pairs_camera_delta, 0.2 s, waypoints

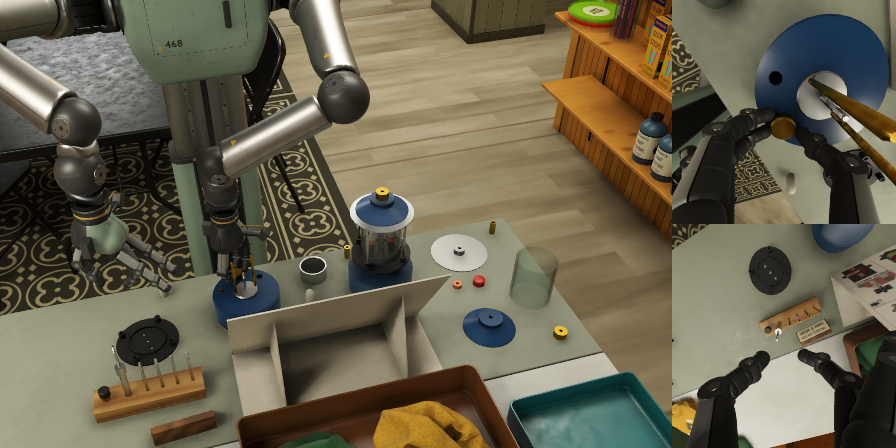R -395 99 1218, 2 78 63, 100 4 -8, 32, tips 0 -26 145, 23 103 129, 0 24 146, -23 103 129. L -237 106 1565, 1 78 63, -21 61 -76, 27, tips 0 23 144, 23 -19 147, 0 -22 147, -23 -101 131. Base. Camera 1146, -2 -78 -63

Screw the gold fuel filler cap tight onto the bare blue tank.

R: position x=+0 y=+0 z=+0 rotation rx=-0.2 ry=-0.4 rz=-0.4 grip=+1 thumb thumb_x=+0 thumb_y=+0 thumb_z=+1 index index_x=+0 index_y=+0 index_z=+0 middle middle_x=+0 middle_y=+0 middle_z=+0 ring ring_x=+0 ring_y=+0 ring_z=+0 | L: position x=+0 y=+0 z=-1 grip=-3 thumb thumb_x=+0 thumb_y=-3 thumb_z=+1 index index_x=+0 index_y=+3 index_z=+0 middle middle_x=+0 middle_y=-1 middle_z=+0 ring ring_x=+0 ring_y=-2 ring_z=-1 | base forward=+0 left=+0 turn_left=+0.0
